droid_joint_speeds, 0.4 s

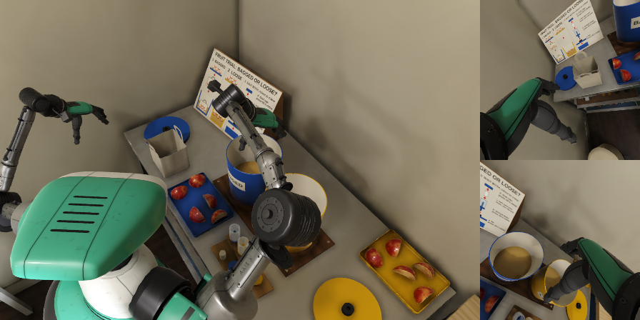R joints 148 17 -116 86 101 -81 81, 541 -41 1175, -1 -1 -100, 93 -36 0, 96, tips 15 -12 123, 21 106 124, 4 106 125, -13 107 122, -28 104 102. L joints -25 61 73 121 83 -96 2, 339 489 1077, 0 -1 -100, -100 1 0, 96, tips 15 12 123, 21 -106 124, 4 -106 125, -13 -107 122, -28 -104 102. Torso joints 235. Base. Camera -71 -400 1898, 54 37 -76, 57 -82 0

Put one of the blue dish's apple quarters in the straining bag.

[0.00, 0.00, 0.00, 0.00, 0.00, 0.00, 0.00, 0.00, 0.000, 0.000, 0.000, 0.000, 0.000, 0.000, 0.000, 0.000, 0.000, 0.000, 0.000, 0.000, 0.000, 0.000, 0.000, 0.32, 0.01, -0.45, 0.04, -0.06, 0.10, 0.11, 0.00, 0.000, 0.000, 0.000, 0.000, 0.000, 0.000, 0.000, 0.000, 0.000, 0.000, 0.000, 0.000, 0.000, 0.000, 0.000, 0.002, 0.000, 0.000, 0.000]
